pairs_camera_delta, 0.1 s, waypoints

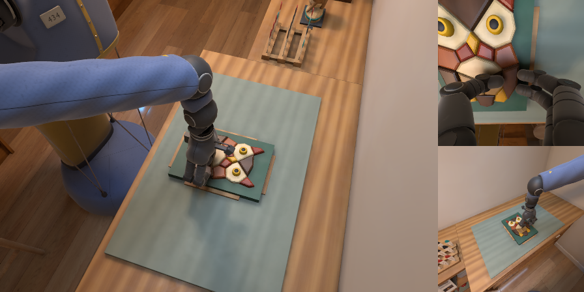R -43 68 977, -1 56 83, -39 76 -51, 22, tips 0 -24 159, 15 20 160, -15 20 161. Base. Camera 893, 0 -56 -83

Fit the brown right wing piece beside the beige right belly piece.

position x=+0 y=+0 z=+0 rotation rx=-0.1 ry=+0.4 rz=+0.5 grip=-15 thumb thumb_x=+0 thumb_y=+3 thumb_z=-1 index index_x=+0 index_y=-3 index_z=-1 middle middle_x=+0 middle_y=-2 middle_z=+0 | base forward=+0 left=+0 turn_left=+0.0
